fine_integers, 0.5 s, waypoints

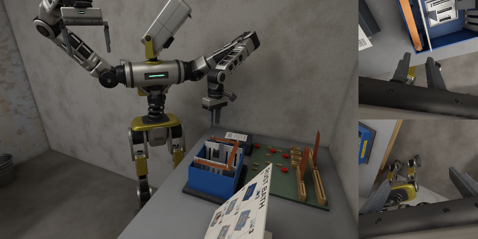R 313 -255 564, 0 0 -100, 0 -100 0, 110. L 319 217 234, 0 0 -100, 31 -95 0, 29. Base. Camera 1062 -162 601, -88 25 -39, 28 96 -2
31345,-25486,56430,-31415,27,-9,11000,31906,21679,23360,-31004,-4897,-48,2933,0,0,0

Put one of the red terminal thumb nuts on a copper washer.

31331,-25538,56401,-31413,27,-15,11000,31933,21687,23309,-31001,-4889,-30,2933,1,5,-531
